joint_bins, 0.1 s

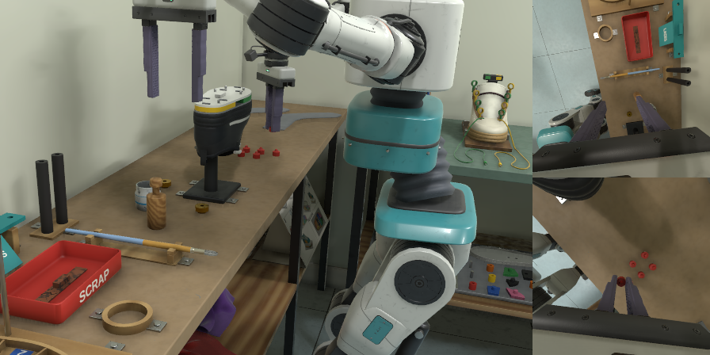R joints 99 60 -104 124 -90 82 19, 373 -241 97, 0 0 -100, 70 -72 0, 19. L joints 120 69 -93 105 108 -111 -52, 392 362 291, 0 0 -100, 100 -1 0, 70. Torso joints 348. Base. Camera -19 1282 485, 24 -91 -32, -96 -27 4

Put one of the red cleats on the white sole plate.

135 125 137 125 140 139 87 0 128 128 128 128 128 128 128 139 128 128 128 128
